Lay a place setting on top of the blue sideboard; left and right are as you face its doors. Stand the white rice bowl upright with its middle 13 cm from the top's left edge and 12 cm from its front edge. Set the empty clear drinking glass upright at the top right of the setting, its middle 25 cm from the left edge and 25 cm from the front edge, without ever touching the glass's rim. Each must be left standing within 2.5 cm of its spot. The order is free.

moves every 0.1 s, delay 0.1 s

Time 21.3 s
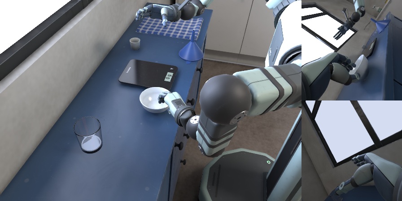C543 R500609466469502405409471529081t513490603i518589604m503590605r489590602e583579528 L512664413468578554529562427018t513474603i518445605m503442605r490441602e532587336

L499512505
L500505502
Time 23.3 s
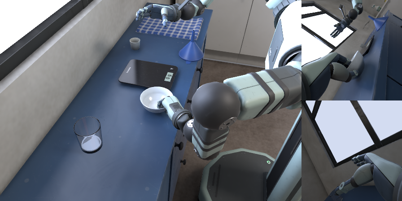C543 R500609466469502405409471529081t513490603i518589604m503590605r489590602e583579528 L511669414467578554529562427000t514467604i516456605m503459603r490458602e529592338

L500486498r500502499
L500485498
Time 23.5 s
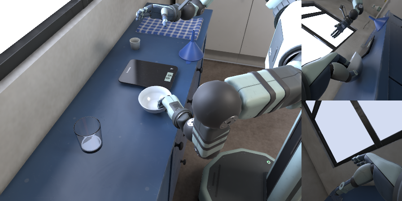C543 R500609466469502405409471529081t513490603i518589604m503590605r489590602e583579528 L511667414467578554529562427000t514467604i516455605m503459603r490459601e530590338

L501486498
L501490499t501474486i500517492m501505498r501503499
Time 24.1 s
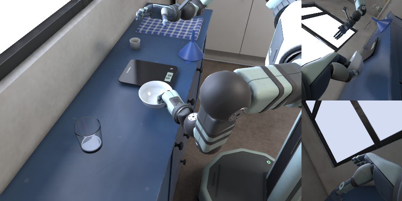C543 R500609466469502405409471529081t513490603i518589604m503590605r489590602e583579528 L511662413467578554529562427000t515467603i518455605m505459604r490458602e532586337

L501499499i498521489
L501499495500498500500
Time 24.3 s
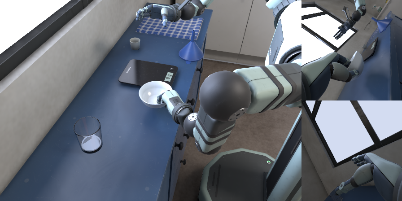C543 R500609466469502405409471529081t513490603i518589604m503590605r489590602e583579528 L511662413467578554529562427000t515467603i518456605m506459603r490458602e532586337

L500498488500496500500
L498498478500492501500
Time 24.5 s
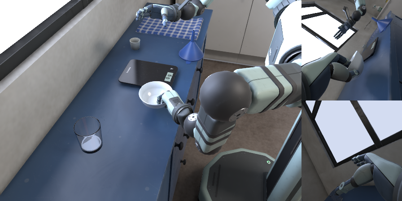C543 R500609466469502405409471529081t513490603i518589604m503590605r489590602e583579528 L511662413467578553530562428000t515467603i518456605m506459603r490458602e532586337

L496498468499489501500
L495498459499486500500
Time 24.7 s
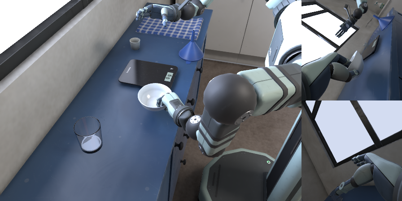C543 R500609466469502405409471529081t513490603i518589604m503590605r489590602e583579528 L510662408464578551534562429000t515467603i518456605m506459604r490458602e534585333

L494498453499484500500
L494499450498483501500
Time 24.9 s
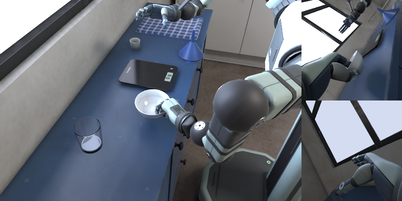C543 R500609466469502405409471529081t513490603i518589604m503590605r489590602e583579528 L509662400459579547541561432000t515467603i518456605m506459604r490458602e538585328

L494499450498482501500t500468481i498520489m498508495r501506497
L492499450498482501500e520497483
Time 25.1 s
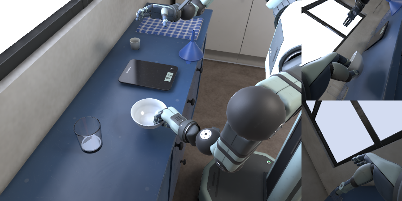C543 R500609466469502405409471529081t513490603i518589604m503590605r489590602e583579528 L507662389454579540549561437000t515467603i518456605m506459604r490458602e543584324

L490499451499482500500e520497484
L487499452499482500500e515497489
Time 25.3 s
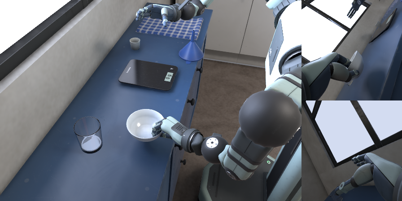C543 R500609466469502405409471529081t513490603i518589604m503590605r489590602e583579528 L504662375448579531558560445000t515467603i518456605m506459604r489459602e549583318

L484499453499483501500
L480499454498484501500
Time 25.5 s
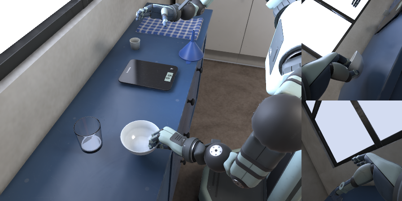C543 R500609466469502405409471529081t513490603i518589604m503590605r489590602e582579528 L501662367445580525564559451000t515467603i518456605m506459603r489459602e550582317

L478498456499484501500
L479501461499485500500
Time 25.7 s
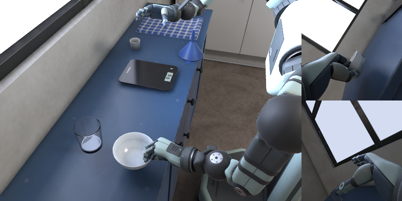C543 R500609466469502405409471529081t513490603i518589604m503590605r489590602e582579528 L497662357442580518569559458000t515467603i518456605m506459603r489459602e551581317

L483505468499488500500
L488511478499492501500
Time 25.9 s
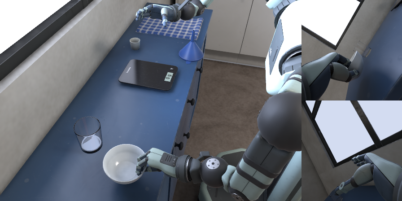C543 R500609466469502405409471529081t513490603i518589604m503590605r489590602e582579528 L492663348441580511573559466000t515467603i518456605m506459603r489459602e552581317

L493515486500494501500
L498514493
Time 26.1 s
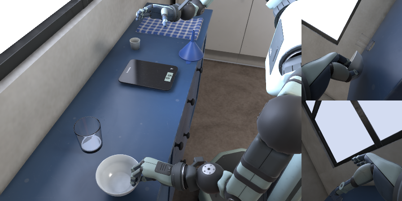C543 R500609466469502405409471529081t513490603i518589604m503590605r489590602e582579528 L489665343440580507575559470000t515467603i518456605m506459604r489459602e552583316

L500509499t499468481m498509494
L501504501
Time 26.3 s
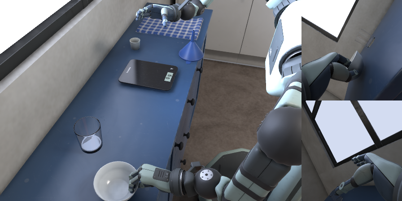C543 R500609466469502405409471529081t513490603i518589604m503590605r489590602e582579528 L488669341440580505576559472000t515467603i518456605m506459603r489459602e552588314

hold
L502499501499500500500m500507496r501506497
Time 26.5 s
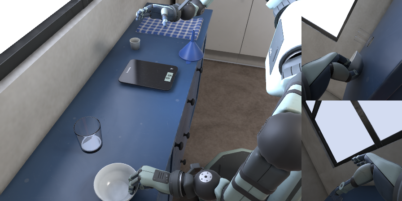C543 R500609466469502405409471529081t513490603i518589604m503590605r489590602e582579528 L487670341440580505576559472000t514467603i518456605m504460603r489459602e553588313

hold
hold
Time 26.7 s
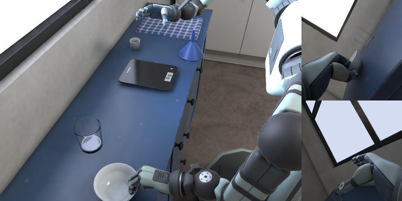C543 R500609466469502405409471529081t513490603i518589604m503590605r489590602e582579528 L487670341440580505576559472000t514467603i518456605m505460603r489459602e552588313

Lm498509494r502507497
hold
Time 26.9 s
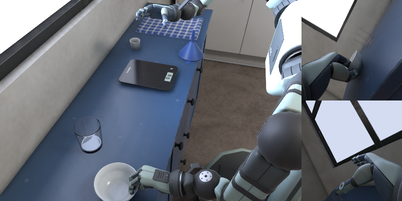C543 R500609466469502405409471529081t513490603i518589604m503590605r489590602e582579528 L488670341440580504576559472000t515467603i518456605m506459604r489459602e552588313

Lt499483493i499511496m498505497r501504498
Lt501500500i500501500m501500500r499500500
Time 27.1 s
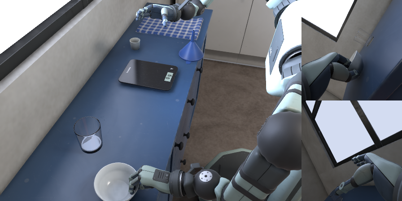C543 R500609466469502405409471529081t513490603i518589604m503590605r489590602e582579528 L488670341440580504576559472000t515467603i518456605m505459603r490459602e552588313

Lt500501500i500500499m502499501r499499500
Li500499499m502498500
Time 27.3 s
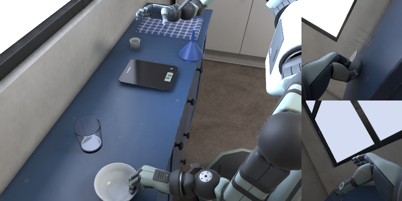C543 R500609466469502405409471529081t513490603i518589604m503590605r489590602e582579528 L488670341440580504576559472000t515469604i518455606m505459604r489459602e552588313

Lt499500499r500498500
Lt499501500i500499500m500498500r500498499
